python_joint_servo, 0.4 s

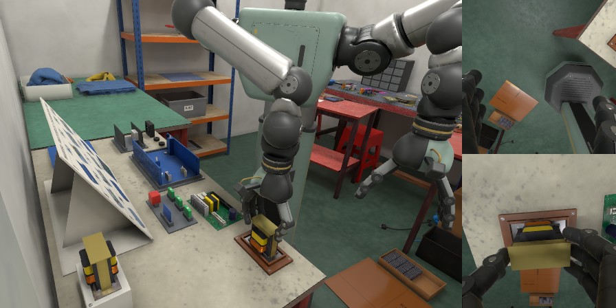R joints 102 -12 -116 78 -65 17 -60, 488 117 79, 1 -2 -100, -49 -87 1, 65, tips 0 -41 145, 23 36 146, 0 42 147, -23 37 146. L joints -27 130 16 125 -56 20 -124, 425 366 190, 0 0 -100, 0 -100 0, 126, tips 0 76 145, 23 -74 147, 0 -74 147, -23 -74 147. Torso joints 726. Base. Camera 990 237 495, -83 -36 -43, -43 90 6
right.servo_j([1.781, -0.215, -2.030, 1.360, -1.130, 0.293, -1.041])
right.gripper.move(0.065)
right.move_thumb(0.000, -0.041, 0.145)
right.move_index(0.023, 0.036, 0.146)
right.move_middle(0.000, 0.042, 0.147)
right.move_ring(-0.023, 0.037, 0.146)
left.servo_j([-0.464, 2.268, 0.286, 2.175, -0.984, 0.344, -2.166])
left.gripper.move(0.126)
left.move_thumb(0.000, 0.076, 0.145)
left.move_index(0.023, -0.074, 0.147)
left.move_middle(0.000, -0.074, 0.147)
left.move_ring(-0.023, -0.074, 0.147)
torso.move(0.726)
base.move(0.000, 0.000, 0.000)

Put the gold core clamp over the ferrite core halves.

right.servo_j([1.777, -0.215, -2.032, 1.359, -1.127, 0.289, -1.041])
right.gripper.move(0.067)
right.move_thumb(0.000, -0.042, 0.145)
right.move_index(0.023, 0.037, 0.146)
right.move_middle(0.000, 0.043, 0.147)
right.move_ring(-0.023, 0.038, 0.146)
